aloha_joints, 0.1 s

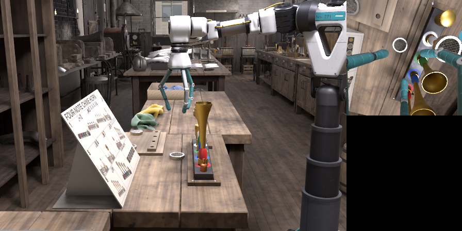R joints 72 59 -72 106 82 -95 -76, 557 -332 193, -1 1 -100, -52 85 1, 69, tips 0 -41 199, 36 20 200, -35 21 199. Torso joints 483. Base. Camera 1578 600 471, -71 -67 -22, -69 73 -1
[1.258, 1.024, -1.257, 1.857, 1.431, -1.657, -1.319, 0.40, 0.000, -0.041, 0.199, 0.036, 0.020, 0.200, -0.035, 0.021, 0.199, 0.483, 0.000, 0.000, 0.000]

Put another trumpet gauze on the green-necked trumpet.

[1.176, 0.992, -1.317, 1.786, 1.344, -1.534, -1.535, 0.40, 0.000, -0.041, 0.199, 0.035, 0.020, 0.200, -0.036, 0.021, 0.199, 0.484, 0.000, 0.000, 0.000]
